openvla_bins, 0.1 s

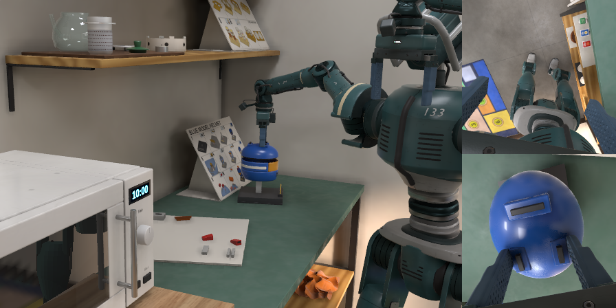R 122 -45 2097, -2 98 20, 13 -20 97, 61. L 339 -116 1099, -2 98 21, -60 -18 78, 110. Base. Camera 619, 2 -98 -21

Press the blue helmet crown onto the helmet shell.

128 130 128 128 128 128 120 128 128 128 128 128 128 255 128 128 128
